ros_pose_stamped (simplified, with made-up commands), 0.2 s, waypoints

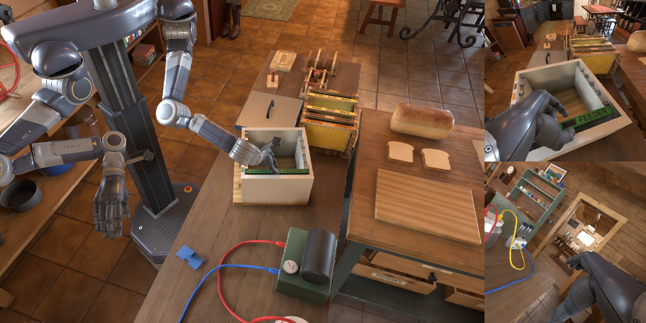R 409 -339 293, 44 -37 -82, 63 -52 57, 96, tips 15 -12 123, 21 106 124, 4 106 125, -13 107 122, -28 104 102. L 558 185 183, 47 25 -85, 66 -74 15, 12, tips 16 -28 123, 15 -68 125, 7 -43 66, -10 -40 59, -22 -40 54. Base. Camera 961 -434 1065, -44 48 -76, 74 67 -1
right_pose: {position: {x: 0.4090, y: -0.3389, z: 0.2926}, orientation: {x: 0.864, y: 0.405, z: 0.125, w: 0.272}}
right_gripper: {position: 0.0960}
right_thumb: {thumb_x: 0.0150, thumb_y: -0.0121, thumb_z: 0.1231}
right_index: {index_x: 0.0211, index_y: 0.1057, index_z: 0.1242}
right_middle: {middle_x: 0.0040, middle_y: 0.1064, middle_z: 0.1253}
right_ring: {ring_x: -0.0125, ring_y: 0.1067, ring_z: 0.1216}
right_little: {little_x: -0.0281, little_y: 0.1044, little_z: 0.1022}
left_pose: {position: {x: 0.5581, y: 0.1850, z: 0.1830}, orientation: {x: -0.891, y: -0.361, z: -0.274, w: 0.027}}
left_gripper: {position: 0.0119}
left_thumb: {thumb_x: 0.0156, thumb_y: -0.0282, thumb_z: 0.1235}
left_index: {index_x: 0.0151, index_y: -0.0676, index_z: 0.1254}
left_middle: {middle_x: 0.0065, middle_y: -0.0427, middle_z: 0.0665}
left_ring: {ring_x: -0.0098, ring_y: -0.0401, ring_z: 0.0591}
left_little: {little_x: -0.0219, little_y: -0.0405, little_z: 0.0543}
base: {forward: 0.0000, left: 0.0000, turn_left: 0.000}

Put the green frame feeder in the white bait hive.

right_pose: {position: {x: 0.4098, y: -0.3390, z: 0.2923}, orientation: {x: 0.864, y: 0.405, z: 0.125, w: 0.272}}
right_thumb: {thumb_x: 0.0149, thumb_y: -0.0120, thumb_z: 0.1231}
right_index: {index_x: 0.0211, index_y: 0.1056, index_z: 0.1243}
right_ring: {ring_x: -0.0126, ring_y: 0.1067, ring_z: 0.1216}
left_pose: {position: {x: 0.5598, y: 0.1834, z: 0.1885}, orientation: {x: -0.892, y: -0.360, z: -0.272, w: 0.032}}
left_gripper: {position: 0.0197}
left_thumb: {thumb_x: 0.0146, thumb_y: -0.0202, thumb_z: 0.1245}
left_index: {index_x: 0.0151, index_y: -0.0676, index_z: 0.1255}
left_middle: {middle_x: 0.0065, middle_y: -0.0427, middle_z: 0.0705}
left_ring: {ring_x: -0.0104, ring_y: -0.0404, ring_z: 0.0620}
left_little: {little_x: -0.0219, little_y: -0.0405, little_z: 0.0573}
base: {forward: 0.0000, left: -0.0001, turn_left: 0.000}
